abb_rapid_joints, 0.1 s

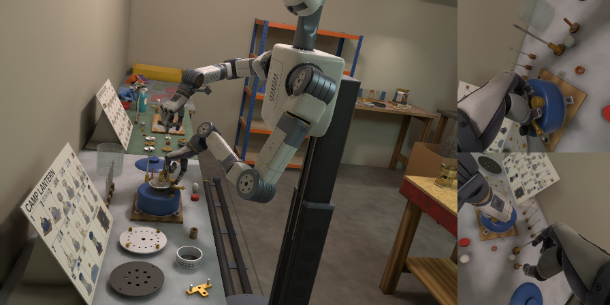R joints 49 72 -65 126 66 -49 10, 443 -217 1063, 0 0 -100, 71 70 0, 27, tips 15 18 124, 15 77 126, 6 44 74, -10 40 66, -22 39 60. L joints 19 4 -64 101 -19 -89 33, 433 -41 919, 13 34 -93, -93 38 1, 10, tips 16 -28 124, 15 -63 125, 7 -44 70, -10 -40 62, -21 -40 56. Torso joints 863. Base. Camera 513 1325 1538, -19 -92 -33, -98 14 15
T_ROB_R: MoveAbsJ [49.0,71.7,-64.7,126.1,65.8,-49.1,10.2], vmax, fine, tool0;
T_ROB_R: g_MoveTo 27.5;
T_ROB_R: Set_thumb [15.1,17.7,124.0];
T_ROB_R: Set_index [15.2,76.5,125.7];
T_ROB_R: Set_middle [6.0,43.8,74.3];
T_ROB_R: Set_ring [-10.1,40.1,65.9];
T_ROB_R: Set_little [-21.7,38.9,60.0];
T_ROB_L: MoveAbsJ [18.9,4.3,-63.6,100.8,-19.4,-89.1,32.6], vmax, fine, tool0;
T_ROB_L: g_MoveTo 10.4;
T_ROB_L: Set_thumb [15.5,-28.2,124.1];
T_ROB_L: Set_index [15.2,-63.0,125.1];
T_ROB_L: Set_middle [6.6,-44.2,70.2];
T_ROB_L: Set_ring [-9.6,-40.3,61.6];
T_ROB_L: Set_little [-20.9,-39.9,55.9];
Set_torso [862.5];
Set_base [0.0,0.0,0.0];

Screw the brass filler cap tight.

T_ROB_R: MoveAbsJ [49.0,71.6,-64.7,126.0,65.9,-49.1,10.1], vmax, fine, tool0;
T_ROB_R: g_MoveTo 27.6;
T_ROB_R: Set_thumb [15.2,17.6,124.0];
T_ROB_R: Set_index [15.3,76.6,124.8];
T_ROB_R: Set_middle [5.9,43.9,73.7];
T_ROB_R: Set_ring [-10.2,40.4,65.9];
T_ROB_R: Set_little [-21.4,38.9,60.1];
T_ROB_L: MoveAbsJ [23.7,15.4,-67.1,107.3,-2.2,-73.0,15.2], vmax, fine, tool0;
T_ROB_L: g_MoveTo 0.0;
T_ROB_L: Set_thumb [16.5,-48.6,118.2];
T_ROB_L: Set_index [18.1,-43.1,118.2];
T_ROB_L: Set_middle [6.6,-44.2,67.2];
T_ROB_L: Set_ring [-9.6,-40.2,59.0];
T_ROB_L: Set_little [-20.9,-39.8,53.9];
